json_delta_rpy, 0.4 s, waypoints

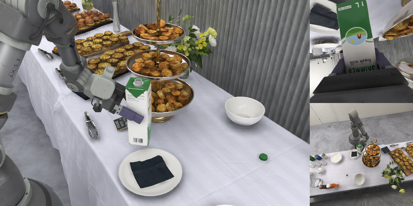R 374 -299 162, 5 -89 -46, 100 5 0, 70. Camera -357 -519 703, 81 20 -55, 23 -97 0

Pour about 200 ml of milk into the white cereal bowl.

{"arm": {"position": {"x": -1.2, "y": -123.7, "z": 0.0}, "rotation": {"roll": -0.6, "pitch": 0.6, "yaw": 8.1}, "grip": 0.67}}
